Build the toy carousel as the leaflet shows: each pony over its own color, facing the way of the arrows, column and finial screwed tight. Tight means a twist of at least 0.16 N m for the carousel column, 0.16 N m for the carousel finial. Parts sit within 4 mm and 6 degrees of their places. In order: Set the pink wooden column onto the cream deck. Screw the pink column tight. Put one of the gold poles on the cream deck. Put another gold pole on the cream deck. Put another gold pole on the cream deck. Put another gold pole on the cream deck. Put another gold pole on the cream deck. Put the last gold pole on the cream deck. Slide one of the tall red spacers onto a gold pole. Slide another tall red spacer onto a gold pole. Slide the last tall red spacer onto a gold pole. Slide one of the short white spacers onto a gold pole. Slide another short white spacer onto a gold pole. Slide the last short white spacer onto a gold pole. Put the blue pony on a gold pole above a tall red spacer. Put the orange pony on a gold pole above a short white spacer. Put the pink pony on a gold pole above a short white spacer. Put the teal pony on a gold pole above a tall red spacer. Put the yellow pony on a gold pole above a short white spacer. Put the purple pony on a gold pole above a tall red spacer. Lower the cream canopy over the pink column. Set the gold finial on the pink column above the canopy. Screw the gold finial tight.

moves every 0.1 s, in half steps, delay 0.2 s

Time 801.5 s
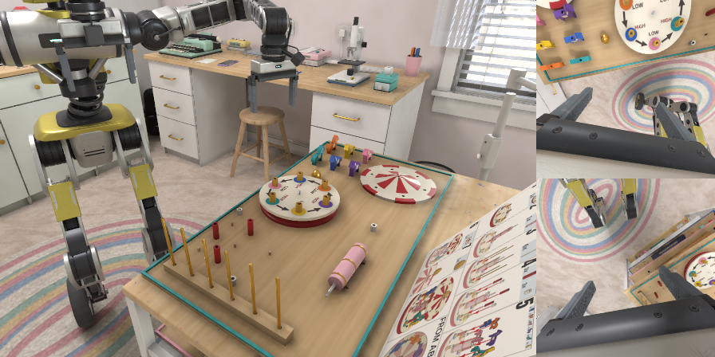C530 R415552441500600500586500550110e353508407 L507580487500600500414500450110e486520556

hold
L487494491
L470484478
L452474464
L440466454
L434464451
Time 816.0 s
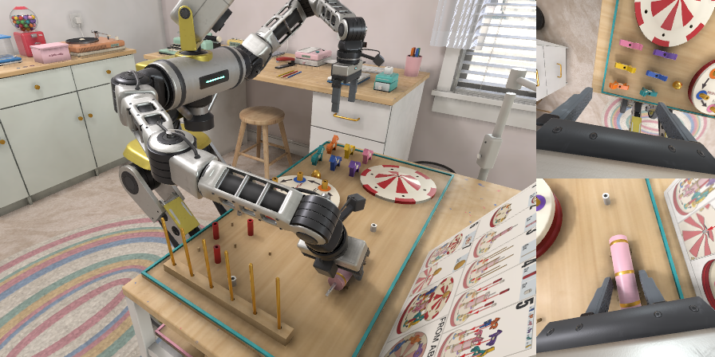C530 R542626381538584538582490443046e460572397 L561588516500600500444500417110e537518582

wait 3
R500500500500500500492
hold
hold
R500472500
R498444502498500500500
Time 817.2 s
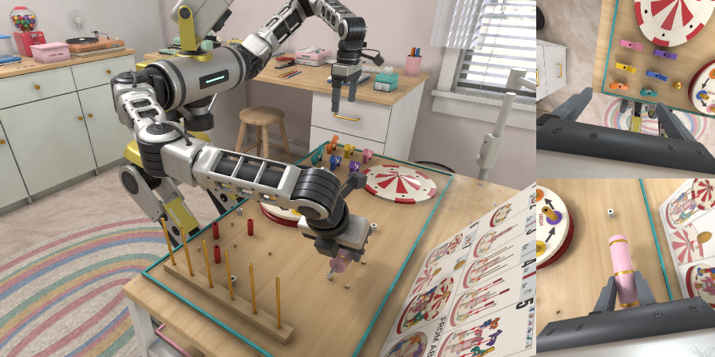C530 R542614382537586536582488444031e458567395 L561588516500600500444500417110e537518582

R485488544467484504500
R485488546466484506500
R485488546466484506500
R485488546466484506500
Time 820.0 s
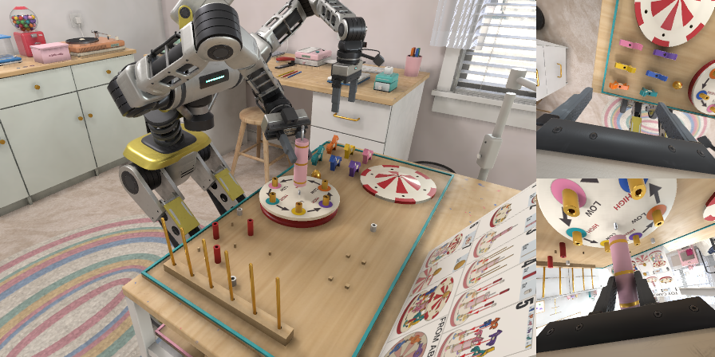C530 R524596442535553423591501542031e479524432 L561588516500600500444500417110e537518582

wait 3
R500510500498500500500
R500522500
R500524500
R500522500
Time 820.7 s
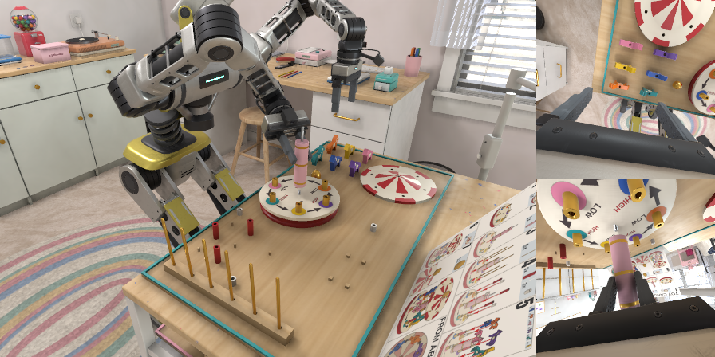C530 R524597442535553423591500542031e480525432 L561588516500600500444500417110e537518582

R500518500
R500512500
hold
hold
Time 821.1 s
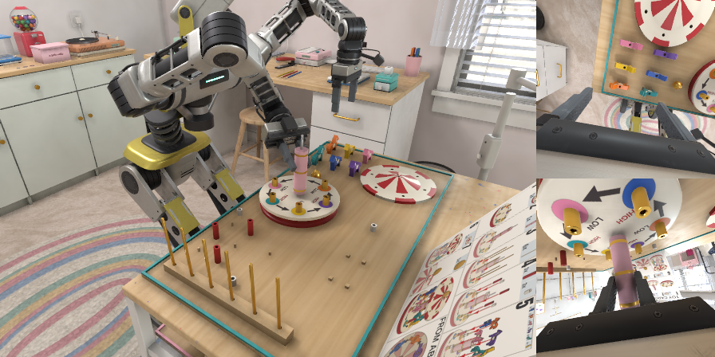C530 R524602442535553423591501542031e482528433 L561588516500600500444500417110e537518582

hold
R500500500500500500513
hold
R500500500
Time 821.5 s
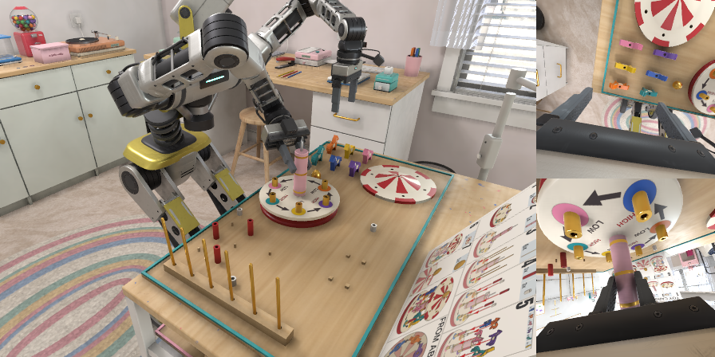C530 R524603442535553423591501542031e483528433 L561588516500600500444500417110e537518582

hold
R500496500
R500474500
R500450500502500500500
R502440500509496506500
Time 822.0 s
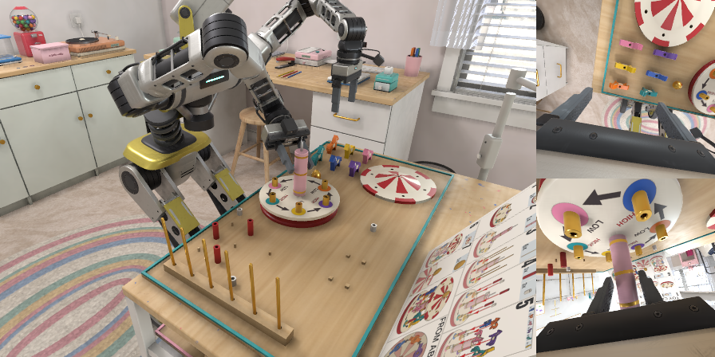C530 R524603442535553423591500542044e483528433 L561588516500600500444500417110e537518582

R502442500518492514500
R500462498523490517500
R500484500525490517500
R502494500527490518500
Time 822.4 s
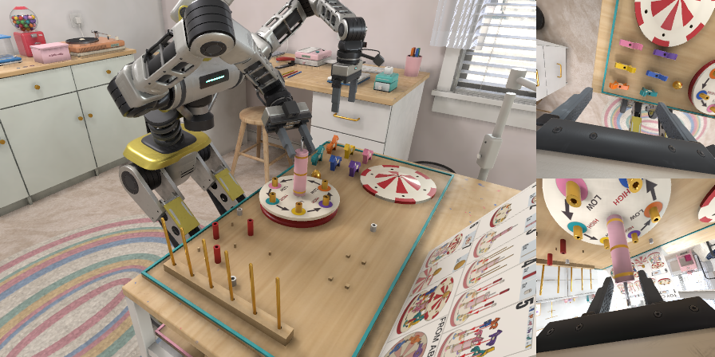C530 R524591442535560428589502545044e475521427 L561588516500600500444500417110e537518582

R502498500529490520500
R500498500527490519500
R500498502527490519500
R500496502527490518500
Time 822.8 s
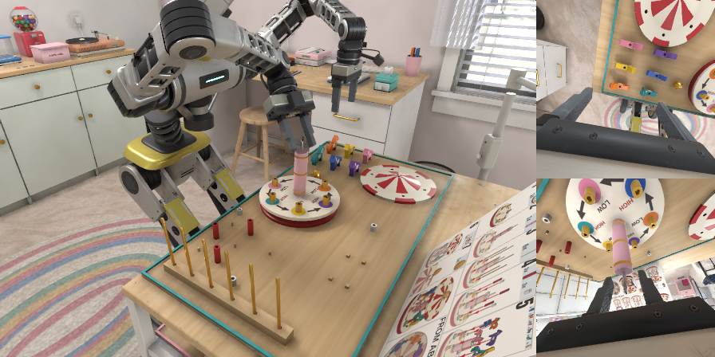C530 R524588442530577444585504552044e468521418 L561588516500600500444500417110e537518582

R500496502527490518500
R498496502529490520500
R498496502529488520504
R498494502527488518500
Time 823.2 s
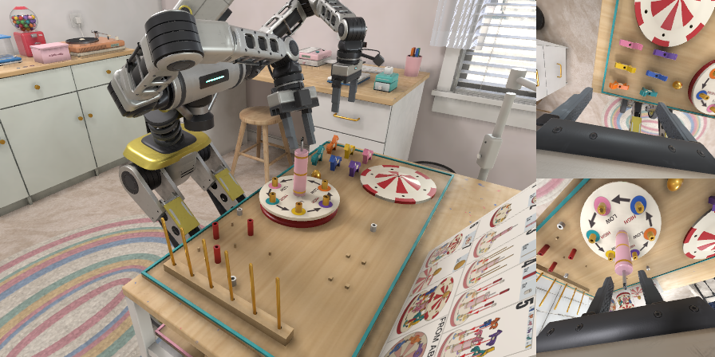C530 R524588442522591464580505560044e463525411 L561588516500600500444500417110e537518582

R499494504527490518500
R500494502525490519500
R498494502523492517500
R498496502518494512500
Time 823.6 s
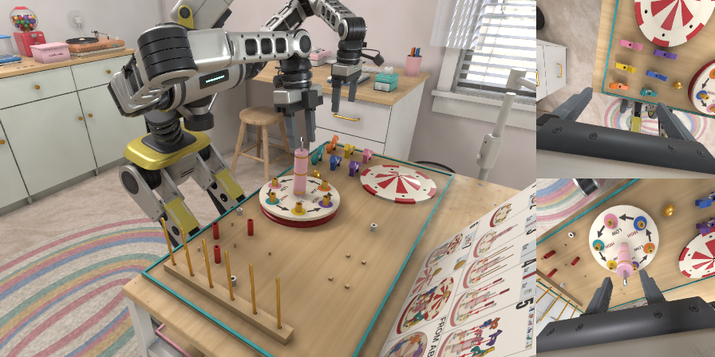C530 R524586443510598485574502567048e462530406 L561588516500600500444500417110e537518582

R498498500511496508500
hold
hold
R500498500500500500500
